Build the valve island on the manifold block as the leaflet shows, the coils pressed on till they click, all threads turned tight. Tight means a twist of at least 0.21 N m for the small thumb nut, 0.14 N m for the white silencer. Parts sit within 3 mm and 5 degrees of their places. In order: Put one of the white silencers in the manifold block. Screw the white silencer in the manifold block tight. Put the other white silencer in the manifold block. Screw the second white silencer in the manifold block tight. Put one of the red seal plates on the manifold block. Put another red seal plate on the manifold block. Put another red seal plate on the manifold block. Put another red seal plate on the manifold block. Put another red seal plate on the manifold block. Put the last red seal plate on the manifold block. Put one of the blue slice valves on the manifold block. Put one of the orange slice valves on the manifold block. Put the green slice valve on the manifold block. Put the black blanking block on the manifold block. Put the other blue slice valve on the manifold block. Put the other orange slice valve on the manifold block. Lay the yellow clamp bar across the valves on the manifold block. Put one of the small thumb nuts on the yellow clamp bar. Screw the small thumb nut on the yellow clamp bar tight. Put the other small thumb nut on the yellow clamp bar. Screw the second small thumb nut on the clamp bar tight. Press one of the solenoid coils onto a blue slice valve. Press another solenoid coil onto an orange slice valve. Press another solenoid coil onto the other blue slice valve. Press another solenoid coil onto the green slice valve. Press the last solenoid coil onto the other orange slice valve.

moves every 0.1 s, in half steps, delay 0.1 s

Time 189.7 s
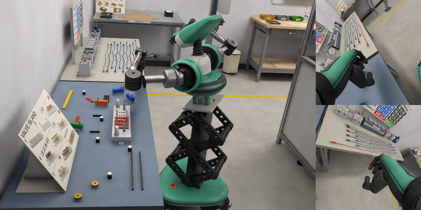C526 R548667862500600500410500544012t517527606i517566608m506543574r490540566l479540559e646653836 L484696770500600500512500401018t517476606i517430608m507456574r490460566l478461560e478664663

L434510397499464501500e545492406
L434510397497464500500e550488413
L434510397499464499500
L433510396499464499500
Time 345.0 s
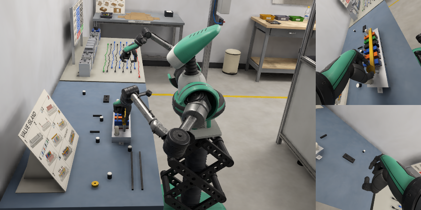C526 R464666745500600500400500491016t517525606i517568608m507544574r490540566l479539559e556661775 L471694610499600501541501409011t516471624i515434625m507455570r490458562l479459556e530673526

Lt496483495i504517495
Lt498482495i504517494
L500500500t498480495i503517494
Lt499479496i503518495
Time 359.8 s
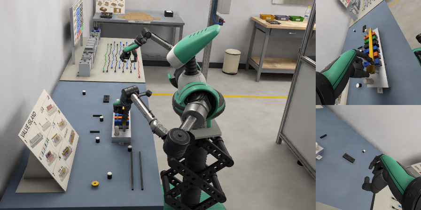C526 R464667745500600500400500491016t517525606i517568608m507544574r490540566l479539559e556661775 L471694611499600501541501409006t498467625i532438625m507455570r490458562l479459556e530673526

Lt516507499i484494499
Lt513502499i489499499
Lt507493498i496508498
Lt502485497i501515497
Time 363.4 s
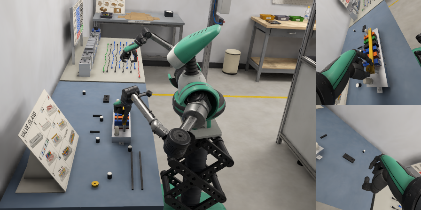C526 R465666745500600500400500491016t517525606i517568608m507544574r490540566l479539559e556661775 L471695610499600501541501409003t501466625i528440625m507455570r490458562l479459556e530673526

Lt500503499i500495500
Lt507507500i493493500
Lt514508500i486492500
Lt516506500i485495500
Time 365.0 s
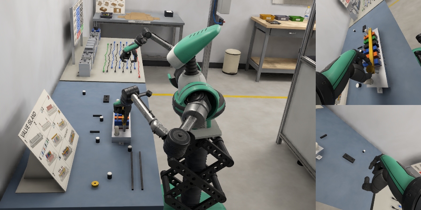C526 R464666745500600500400500491016t517525606i517568608m507544574r490540566l479539559e556661775 L471695610499600501541501409008t507469624i523437625m507455570r490458562l479459556e530674526

hold
Lt496498500i504500500
Lt496501499i505497500
Lt498502499i503495500
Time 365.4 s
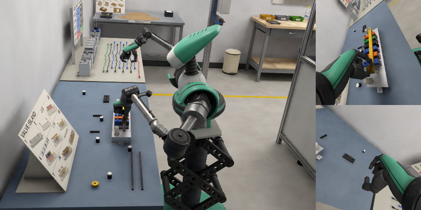C526 R464666745500600500400500491016t517525606i517568608m507544574r490540566l479539559e556661775 L471695610499600501541501409003t501466625i529441625m507455570r490458562l479459556e530673526

Lt504506500i497493500
Lt512508500i489492500
Lt516507500i484493500
Lt514503500i488498500
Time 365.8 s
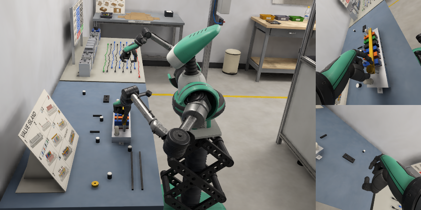C526 R464667745500600500400500491016t517525606i517568608m507544574r490540566l479539559e556661776 L471695611499600501541501409012t503471624i527433625m507455570r490458562l479459556e530674526

Lt507495499i494506499
Lt503486497i500514497
Lt501482496i502518496
Lt497483496
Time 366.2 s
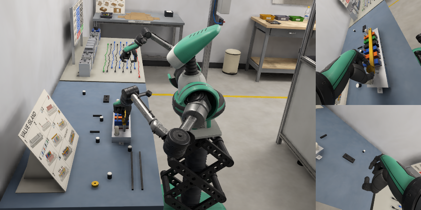C526 R464666745500600500400500491016t517525606i517568608m507544574r490540566l479539559e556661776 L471695610499600501541501409013t516472624i515434624m507455570r490458562l479459556e530674526

Li503516496
Lt498483495i504516495
Lt497482495i504517495
Lt498480495i504517494
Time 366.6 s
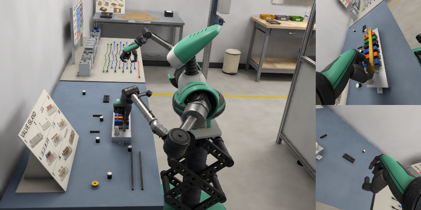C526 R464666745500600500400500491016t517525606i517568608m507544574r490540566l479539559e556661775 L471695611499600501541501409011t513471624i518435625m507455570r490458562l479459556e530674526

Lt498479496i503518495
Lt500479496i502518495
Lt502478496i500518495
hold
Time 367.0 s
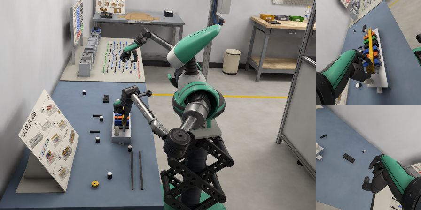C526 R465666745500600500400500491016t517525606i517568608m507544574r490540566l479539559e556661775 L471695610499600501541501409007t504469625i526439625m507455570r490458562l479459556e530673526

Lt497496500i503501500
Lt496499500i504497500
Lt497501500i504496500
Lt502503500i500494500
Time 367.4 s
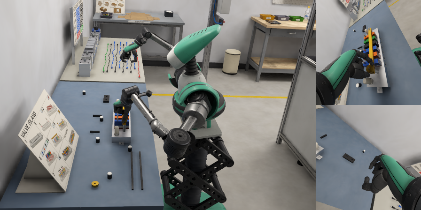C526 R465666745500600500400500491016t517525606i517568608m507544574r490540566l479539559e556661775 L471695610499600501541501409005t499467625i531439625m507455570r490458562l479459556e530673526

Lt509507500i492492500
Lt515508500i485492500
Lt515505499i485495500
Lt510498498i492502499
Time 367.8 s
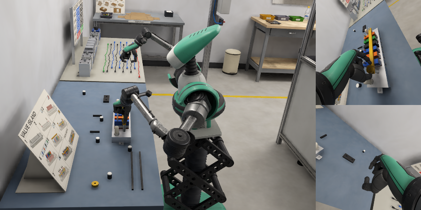C526 R464666745500600500400500491016t517525606i517568608m507544574r490540566l479539559e556661776 L471695611499600501541501409016t510474625i520430625m507455570r490458562l479459556e530674526

Lt504489498i498511498
Lt502483496i502518496
Lt498483496i503518496
Lt497483496
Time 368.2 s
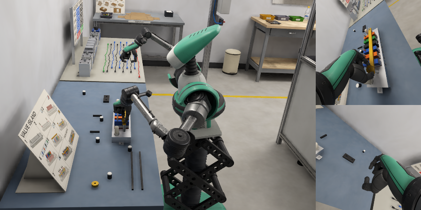C526 R464666745500600500400500491016t517525606i517568608m507544574r490540566l479539559e556661775 L471695611500600501541501409012t516471624i515433625m507455570r490458562l479459556e530674526

Li503517495
Lt497482495i503517494
Lt498480495i504517494
Lt498479495i504518494
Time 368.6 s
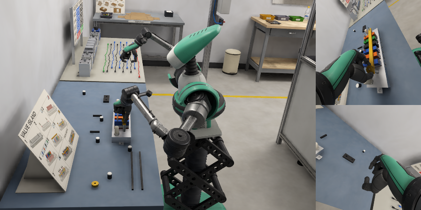C526 R465666745500600500400500491016t517525606i517568608m507544574r490540566l479539559e556661775 L471695611499600501541501409011t512471625i519435625m507455570r490458562l479459556e530674526

Lt499479496
Lt501478496i500518495
Li498518495
Lt497496500i503503500
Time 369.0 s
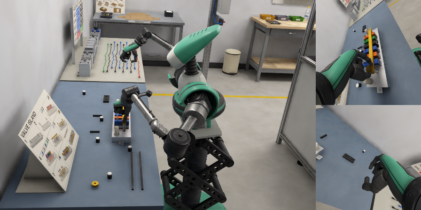C526 R465666745500600500400500491016t517525606i517568608m507544574r490540566l479539559e556661775 L471695610499600501541501409005t503467625i527439625m507455570r490458562l479459556e530673526

Lt497499500i504499500
Lt496501500i504497500
Lt499502500i501496500
Lt506506500i495493500
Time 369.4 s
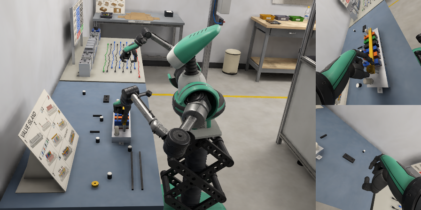C526 R464667745500600500400500491016t517525606i517568608m507544574r490540566l479539559e556661775 L471695611499600501541501409005t498467625i532438625m507455570r490458562l479459556e530674526

Lt513508500i487492500
Lt516507500i484494500
Lt512502499i489499500
Lt507493498i496507499
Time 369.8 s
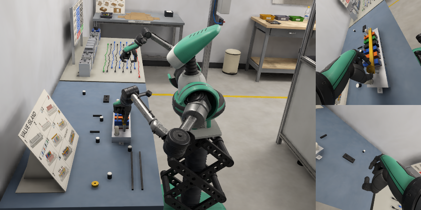C526 R464666745500600500400500491016t517525606i517568608m507544574r490540566l479539559e556661776 L471695611499600501541501409017t513475625i517430625m507455570r490458562l479459556e530674526

Lt502485497i501515497
Lt501482496i502518496
Lt497484496
Lt497484495i503516495
